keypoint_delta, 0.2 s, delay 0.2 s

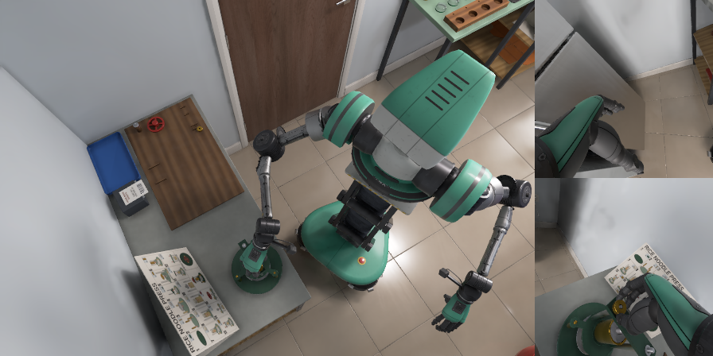R -104 1332 214, 0 100 0, -55 0 -84, 14, tips 11 31 124, 25 63 125, 4 59 124, -10 43 55, -22 42 51. L 570 1488 71, 0 100 1, 49 -1 87, 96, tips 15 12 123, 21 -101 126, 4 -106 126, -13 -107 122, -28 -104 102. Base. Camera 1609, -5 92 39, 100 5 0

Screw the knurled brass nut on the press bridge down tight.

R502499498493501487505501514t513533485i495481492m501488494r500500500l500500500 L500500500t500500500i500496499m500500500l500500500 B500500500
